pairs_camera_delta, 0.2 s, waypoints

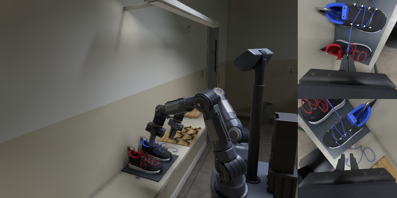R 156 270 1425, -32 93 16, -48 -30 82, 15. L 12 272 1247, -30 91 28, 87 38 -30, 2. Base. Camera 719, -4 -97 -23

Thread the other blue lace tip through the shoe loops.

R: position x=+37 y=+40 z=+35 rotation rx=-7.3 ry=+10.0 rz=+3.4 | L: position x=-6 y=-48 z=-66 rotation rx=-6.1 ry=-2.8 rz=+2.0 grip=-2 | base forward=+0 left=+0 turn_left=+0.0
